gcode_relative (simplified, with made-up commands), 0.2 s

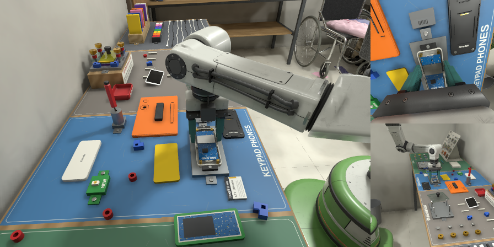R 617 36 831, 0 0 -100, -100 -2 0, 56. Base. Camera 660 476 1208, 1 -79 -61, -100 1 -4

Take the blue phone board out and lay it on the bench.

G91 G1 X0.0 Y0.0 Z-0.9 A0.0 B0.0 C0.0 S15.7
